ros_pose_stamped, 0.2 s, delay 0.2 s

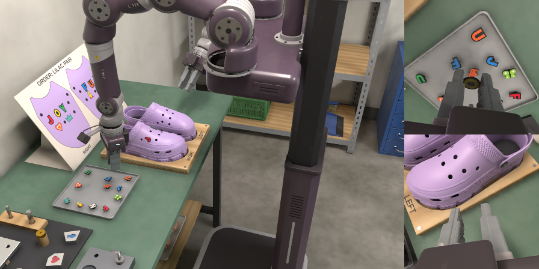R 329 -182 141, 28 65 -70, 94 -33 7, 24. L 405 247 90, 9 2 -100, -71 70 -5, 21. Base. Camera -174 1099 903, 26 -77 -58, -95 -31 -1
right_pose: {position: {x: 0.3293, y: -0.1821, z: 0.1406}, orientation: {x: -0.746, y: -0.544, z: -0.331, w: 0.197}}
right_gripper: {position: 0.0240}
left_pose: {position: {x: 0.4048, y: 0.2473, z: 0.0897}, orientation: {x: -0.387, y: 0.921, z: -0.008, w: 0.044}}
left_gripper: {position: 0.0206}
base: {forward: 0.0000, left: 0.0000, turn_left: 0.000}

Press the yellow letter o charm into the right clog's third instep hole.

right_pose: {position: {x: 0.3294, y: -0.1823, z: 0.1407}, orientation: {x: -0.746, y: -0.544, z: -0.330, w: 0.197}}
left_pose: {position: {x: 0.3682, y: 0.1689, z: 0.1386}, orientation: {x: -0.521, y: 0.850, z: -0.027, w: 0.068}}
left_gripper: {position: 0.0000}
base: {forward: 0.0002, left: 0.0002, turn_left: 0.000}
